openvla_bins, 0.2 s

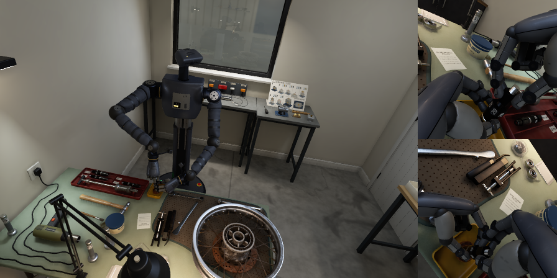R -333 253 1465, -16 67 73, 17 75 -64, 12, tips 17 34 123, 23 60 125, 5 62 125, -10 43 56, -22 42 51. L -333 297 1492, -93 10 35, 26 -50 83, 18, tips 16 -30 124, 23 -63 125, 6 -63 124, -10 -43 56, -22 -42 51. Base. Camera 1157, 11 -83 -54

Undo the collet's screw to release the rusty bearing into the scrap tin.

128 128 128 136 69 90 0 128 129 128 128 127 128 128 128 128 128 128 128 128 128 128 128 128 128 128 128 128 7 128 128 128 128 128 128 128 128 128 128 128 128 128 128 128 128 128 128
